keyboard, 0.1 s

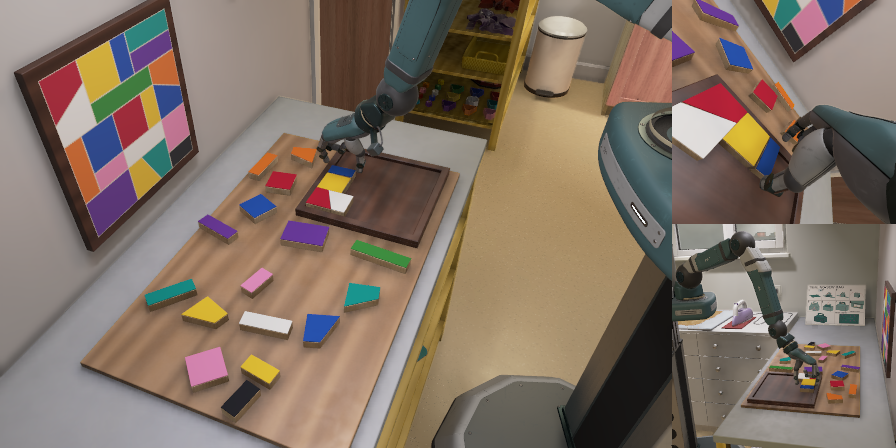R 15 685 970, 6 98 20, -91 -3 42, 41, tips 15 8 125, 15 85 125, 6 44 74. Base. Camera 746, 0 66 75, 100 0 0

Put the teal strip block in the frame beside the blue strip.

> d2 f1 w5 i1 l1 x12 thumb 0 6 0 index 0 -7 0
